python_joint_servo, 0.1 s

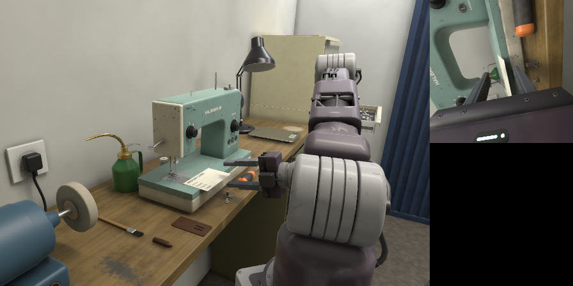R joints 34 68 -6 94 96 82 -71, 584 -58 75, 69 69 -21, -14 -15 -98, 50. Camera -117 195 406, 91 -27 -31, -27 -96 3
arm.servo_j([0.600, 1.178, -0.111, 1.646, 1.669, 1.426, -1.239])
arm.gripper.move(0.050)

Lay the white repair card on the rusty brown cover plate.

arm.servo_j([0.573, 1.175, -0.097, 1.640, 1.694, 1.400, -1.229])
